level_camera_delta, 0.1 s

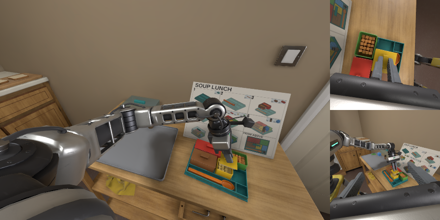R 371 157 -41, -61 15 78, 75 -21 62, 110. L 239 399 277, 42 89 -21, -43 -1 -90, 13. Base. Head 37 34. Camera 1304, 0 56 83, 100 0 0

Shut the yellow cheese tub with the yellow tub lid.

R500500500 L496505501500500500487 B500500500 E499500
